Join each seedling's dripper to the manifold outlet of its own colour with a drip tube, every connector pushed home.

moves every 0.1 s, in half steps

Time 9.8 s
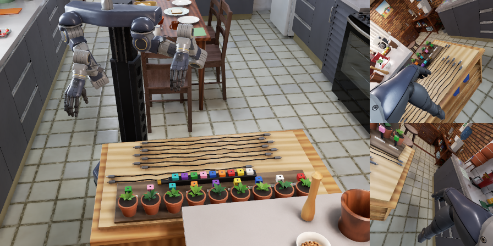C535 R375737628500600500474500403096t515488623i521606624m504606625r487607622l472604602e381740708 L489711640500600500526500597096t515512623i521394624m504394625r487393622l472396602e515715715

R498498503 L498498503
hold
R496492499497500498500
R492484494493502495500e491498492
R487474491490502493500e482498483
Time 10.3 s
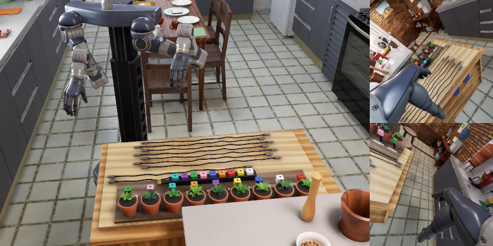C535 R374735627502600497473498404096t515488623i521606624m504606625r487607622l472604602e380740707 L489711640500600500526500597096t515512623i521394624m504394625r487393622l472396602e515715714

R483466486488502492500e477498480
R478456483485504490500e471496475
R474446482482504488500e464494471
R469438481477502487500e458494469
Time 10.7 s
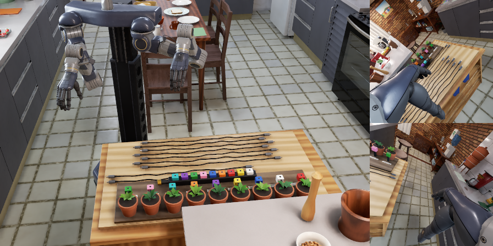C535 R370726622508599487471490405096t515488623i521606624m504606625r487607622l472604602e374739702 L489711640500600500526500597096t515512623i521394624m504394625r487393622l472396602e515715714

R465430484476500486500e449492468
R463424487475500488500e442490465
R460422492473500489500e434488465
R458420498475498490500e428486468
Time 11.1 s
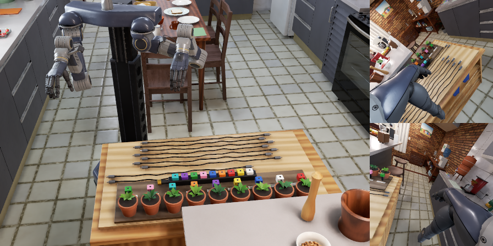C535 R363710618517594469469475408096t515488623i521606624m504606625r487607622l472604602e361737695 L489711640500600500526500597096t515512623i521394624m504394625r487393622l472396602e515715715

R459418503476496493500e419482469
R457420510476494496500e412480474
R457426517478492500500e407480480
R459434525481490504500e401476488
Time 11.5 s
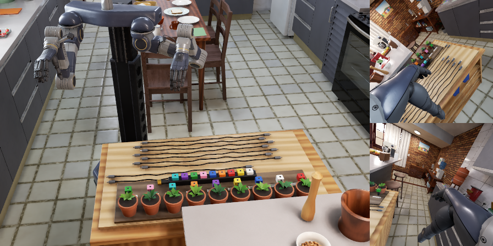C535 R353691619521586452473458413096t515488623i521606624m504606625r487607622l472604602e342733689 L489711640500600500526500597096t515512623i521394624m504394625r487393622l472396602e515715715

R460448531486490507500e396476497
R463462533490490510500e393474505
R467476538494492513500e393472514
R469492542500492514500e395472526
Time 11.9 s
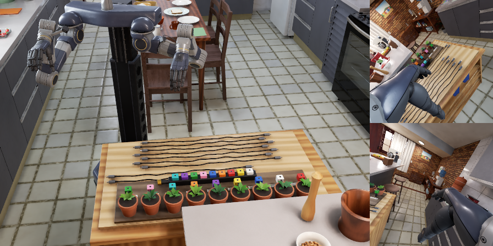C535 R346684625517584448482451415096t515488623i521606624m504606625r487607622l472604602e319727690 L489711640500600500526500597096t515512623i521394624m504394625r487393622l472396602e515715715

R468508544504492515500e398472537
R467522545510492514500e401472546
R466536547517494514500e410470550
R465546548520496514500e417470557
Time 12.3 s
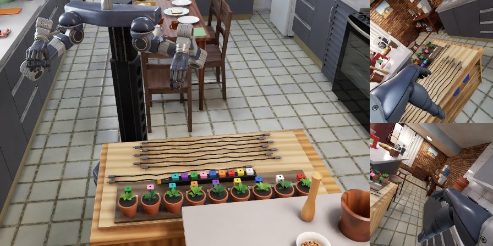C535 R339689635510589455492456411096t515488623i521606624m504606625r487607622l472604602e298721699 L489711640500600500526500597096t515512623i521394624m504394625r487393622l472396602e515715715

R466552550523496513500e424472562
R465556551525498510500e432472565
R464558553527500506500e442474564
R464558553527502506500e450476563
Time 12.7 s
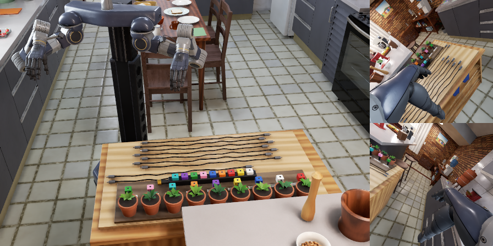C535 R331703648502597475496475403096t515488623i521606624m504606625r487607622l472604602e283715713 L489711640500600500526500597096t515512623i521394624m504394625r487393622l472396602e515715715

R468554554525504505500e457476560
R471548550525504502500e465480556
R475542548523504501500e476484546
R479536541519504501500e479486541
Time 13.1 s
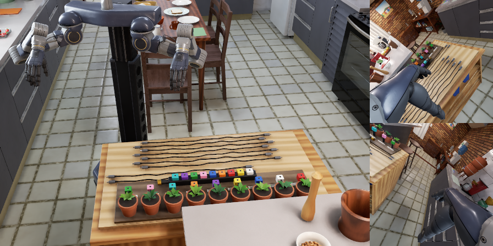C535 R325713657500600490493490401096t515488623i521606624m504606625r487607622l472604602e275711725 L489711640500600500526500597096t515512623i521394624m504394625r487393622l472396602e515715715

R484530535514504500500e484488535
R486522527513502499500e489490527
R491512520508502498500e493494517
R495506511e500496507
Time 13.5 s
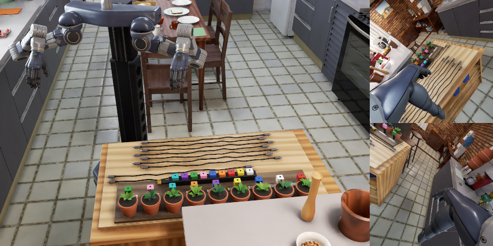C535 R322718664500600500491500400096t515488623i521606624m504606625r487607622l472604602e272709732 L489711640500600500526500597096t515512623i521394624m504394625r487393622l472396602e515715714

R499502504502500501500
hold
hold
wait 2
R498498503
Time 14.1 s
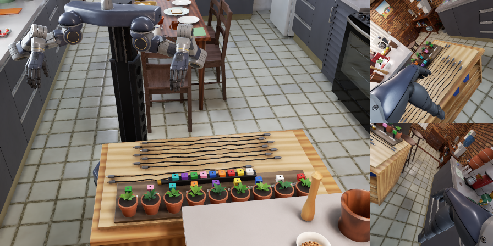C535 R322719664500600500491500400096t515488623i521606624m504606625r487607622l472604602e272708732 L489711640500600500526500597096t515512623i521394624m504394625r487393622l472396602e515715715

R497498505
hold
hold
R501498503
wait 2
Lr500501500
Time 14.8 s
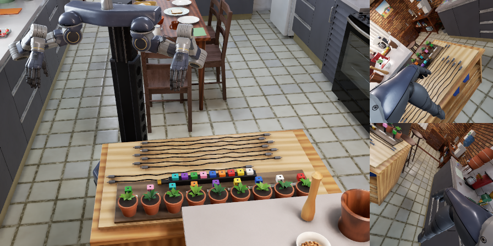C535 R322718664500600500491500400096t515488623i521606624m504606625r487607622l472604602e272708732 L489711640500600500526500597096t515512623i521394624m504394625r487393622l472396602e515715715

Li501500500m501500500r500518501l500505503
Li502500500r501548490l503533506
Li502500500m502500500r502562461l507560489
Lr502542450l507556459
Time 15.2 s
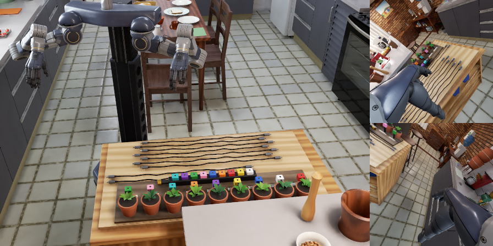C535 R322718664500600500491500400096t515488623i521606624m504606625r487607622l472604602e272708732 L489711640500600500526500597096t515512623i523394624m506394625r489454596l477447600e515715715

Lr501515460l502527455
Ll501504474
hold
Lr500500498l501500498
Rr500499500 Lr501500498
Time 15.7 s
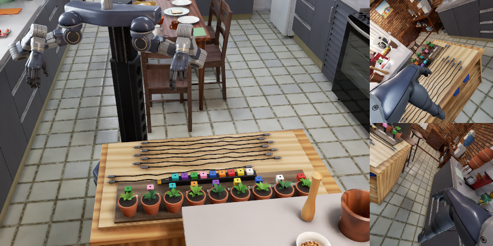C535 R322718664500600500491500400096t515488623i521606624m504606625r487607622l472604602e272708732 L489711640500600500526500597096t515512623i523394624m506394625r490460568l479461563e515715715

Ri501500500m501500500r500482501l500495503 Ll500500498
Ri502500500r501452490l503467506 Lr500500499l500500498
Ri502500500m502500500r502439461l507440489
Rr502458450l507444459 Ll500500498
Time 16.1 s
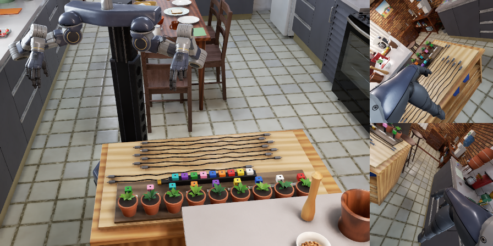C535 R322718664500600500491500400096t515488623i523605624m505606625r488555608l476566607e272708732 L489711640500600500526500597096t515512623i523394624m506394625r490460566l479461561e515715715

Rl502473455
Rr501498482l501496474
Rl500501491
Ri500499500r500500495l501500496 Li500502501
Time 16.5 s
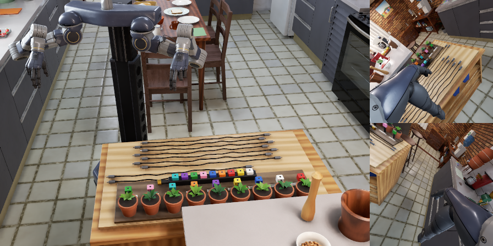C535 R322718664500600500491500400096t515488623i523606624m506606625r490540568l479539563e272708732 L489711640500600500526500597096t515512623i523394624m506394625r490460566l478461559e515715715

Rt500501500m500499500r500500498l500501497 L489500502t500498501i500501501m500502500
Rt500503501i500496501m500497500 L473502501500502500500t500497501i500505501m500503500
Rt500505501m500495500l500500499 L450504502500504500500t500496501i501505501m500505500
Rt500506502i500493501m500497500 L431506502500506500500t500493501m500505500
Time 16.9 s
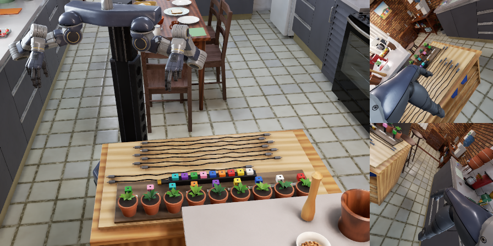C535 R322718664500600500491500400095t515492624i523601625m506602625r490540566l478539560e272708732 L481712640500600500528500596092t515508624i523404627m506398625r490460566l478461559e515715713

Rt500523504i500486502m500489501r500501498l501500498 L420506501500506500500m500505500
Rt500506500i501494500m500494500r500500499l501500500 L415506500500506500500t500492500i500500498m500508500e495494465
Rt500506499m500490500 L412508501500506500500t500496500i500503498m500510500e494490462
Rt500500498i500498499r500500501l500500501 L414508502499506502500t500494500i500505498e489490456
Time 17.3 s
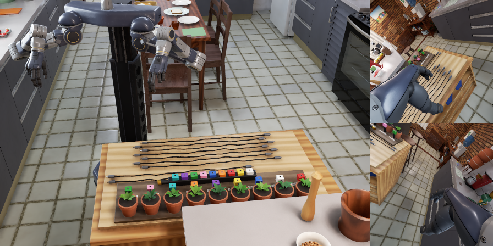C535 R322718664500600500491500400074t515504625i524593626m506592626r490540566l479539559e272708732 L463714639501600500532499595077t515500625i524407626m506408625r490460566l478461559e513714705

Rt500505499i500491500m500490500 L414508502499506502500t500490500i500508499m500505500e487490452
Rt500508500i500489500 L415506500500506500500t500489500i500511500m500508500e484486445
Rt500509500i500490500m500490500 L415506500500506500500t500490500i500511500m500511500e481484443
R501500503t500509500m500492500 L414508502499506502500t500492500i500505500m500505500r500500499e474486442
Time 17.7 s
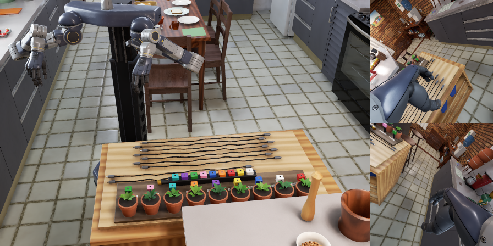C535 R322718664500600500491500400053t515513625i524580626m506581626r490540566l479539560e272708732 L444716639500600500536500593054t515488625i524419625m506419625r490460566l478461559e510711694

Rt500509500i500495500m500493500 L414508502499506502500t499500500i500502500m500502500r501500500e471484439
Rt500509500i500492500m500492500 L415508500500506500500t500494500i500508500m500508500r500500501e468482437
Rt500508500i500494500 L418508500500506500500t500490500i500511500m500512500r500500501e466480440
Rt500504500i500494500m500494500 L424506501500506500500t500489500i500511500m500512500
